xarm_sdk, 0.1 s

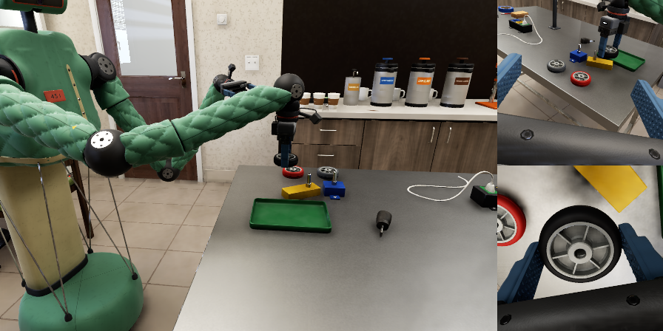R 977 14 101, 0 0 -100, 11 -99 1, 74. L 722 375 248, 77 -63 -7, -63 -76 -11, 110. Camera 1147 -857 419, -30 88 -36, 95 32 0
right.set_servo_cartesian([977.3, 14.1, 100.7, 179.7, -0.2, 6.5])
right.set_gripper_position(570)
left.set_servo_cartesian([722.4, 374.6, 247.7, -122.0, -82.2, -97.5])
left.set_gripper_position(850)

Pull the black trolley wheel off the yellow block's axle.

right.set_servo_cartesian([959.7, 16.8, 99.1, 180.0, 0.3, 16.0])
right.set_gripper_position(495)
left.set_servo_cartesian([722.1, 374.7, 247.9, -121.6, -82.1, -97.8])
